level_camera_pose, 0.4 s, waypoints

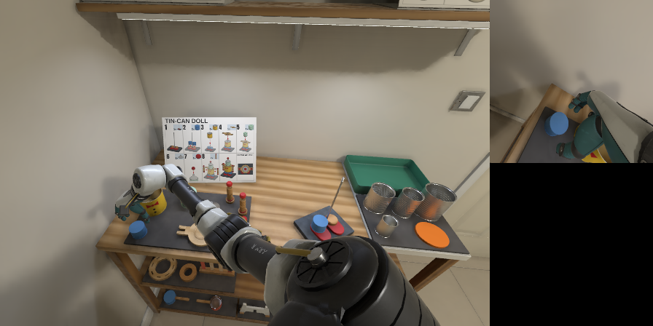R -372 633 458, 2 100 -1, -97 2 22, 70, tips 15 4 124, 24 89 126, 6 89 125, -10 40 66, -21 39 60. Base. Head -51 39. Camera 1510, 1 64 77, 100 -1 0
R407658365502600499403502522070t500500500i500500500m500500500r500500500l500500500 B500500500 E500500

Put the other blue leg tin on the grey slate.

R404658364500600499403501524070l499500499
